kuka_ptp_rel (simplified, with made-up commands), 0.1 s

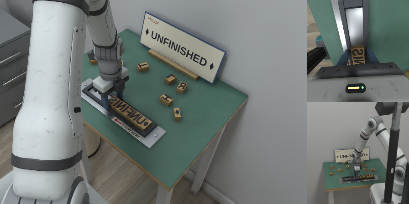R joints -36 39 117 0 24 -56, 439 275 28, 0 0 -100, 100 3 0, 54. Torso joints 569. Camera 36 -217 745, 52 41 -75, 66 -75 5

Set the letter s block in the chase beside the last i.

PTP_REL {A1 0.14, A2 -1.01, A3 0.06, A4 0.01, A5 0.95, A6 -0.15}
